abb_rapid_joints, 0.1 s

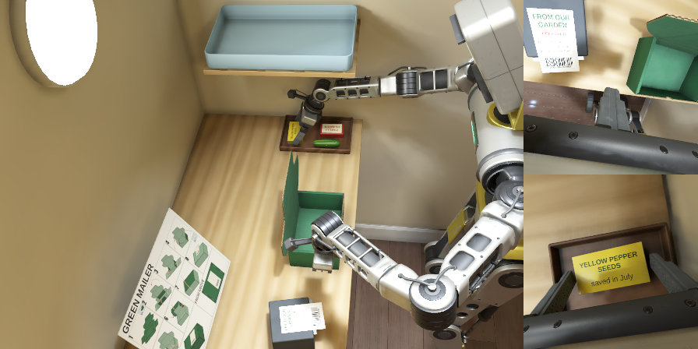R joints 44 35 -34 43 53 -51 -10, 607 -427 25, 46 1 -89, 3 -100 0, 109. L joints 89 57 -98 102 91 -70 45, 464 233 196, 10 -18 -98, -2 -98 18, 0. Torso joints 457. Base. Camera 374 1007 1421, 18 -65 -74, -98 -15 -11
T_ROB_R: MoveAbsJ [43.8,34.9,-33.6,42.8,52.5,-51.4,-10.2], vmax, fine, tool0;
T_ROB_R: g_MoveTo 109.3;
T_ROB_L: MoveAbsJ [88.9,56.8,-97.9,102.4,90.5,-70.0,44.6], vmax, fine, tool0;
T_ROB_L: g_MoveTo 0.0;
Set_torso [456.6];
Set_base [0.0,0.0,0.0];

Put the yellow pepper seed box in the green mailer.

T_ROB_R: MoveAbsJ [43.8,34.7,-33.6,42.5,52.5,-51.2,-10.4], vmax, fine, tool0;
T_ROB_R: g_MoveTo 106.3;
Set_base [0.2,-0.1,0.0];
